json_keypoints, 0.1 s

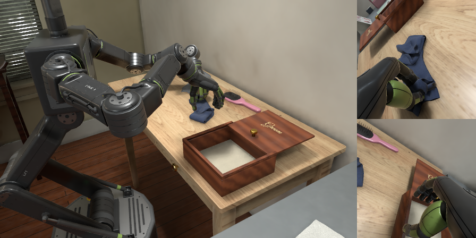R 483 -211 167, -1 1 -100, 99 11 0, 60, tips 15 9 125, 21 84 125, 4 84 126, -13 85 122, -27 87 109. L 534 135 17, -1 -5 -100, -5 100 -5, 4, tips 15 -36 125, 21 -55 126, 4 -54 125, -13 -48 122, -28 -49 109. Base. Camera 252 -1089 647, 13 85 -51, 98 -18 -6
{"right": {"points": [484.0, -212.2, 286.9, 443.6, -215.8, 167.1, 523.1, -207.1, 166.7], "thumb": [15.0, 9.0, 124.5], "index": [21.1, 83.9, 125.2], "middle": [3.7, 84.1, 125.7], "ring": [-12.6, 85.1, 121.5], "little": [-27.2, 87.3, 109.5]}, "left": {"points": [535.5, 141.2, 137.0, 533.8, 146.9, 16.6, 535.1, 123.0, 17.8], "thumb": [14.8, -35.9, 125.1], "index": [21.0, -55.2, 126.1], "middle": [3.9, -54.5, 125.2], "ring": [-12.7, -47.7, 121.8], "little": [-27.9, -49.2, 109.3]}, "base": [0.0, 0.0, 0.000]}

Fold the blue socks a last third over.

{"right": {"points": [484.2, -212.0, 286.8, 443.9, -215.6, 167.0, 523.2, -207.0, 166.6], "index": [21.0, 84.1, 125.2], "middle": [3.8, 84.1, 125.6], "ring": [-12.6, 85.3, 121.6], "little": [-27.1, 87.3, 109.5]}, "left": {"points": [535.4, 142.1, 133.0, 533.2, 146.6, 12.7, 534.3, 126.6, 13.6], "thumb": [16.9, -57.8, 117.2], "index": [20.1, -42.6, 121.8], "middle": [4.0, -49.7, 123.0], "ring": [-12.6, -47.7, 121.8], "little": [-27.7, -49.8, 109.3]}, "base": [0.1, 0.1, 0.000]}
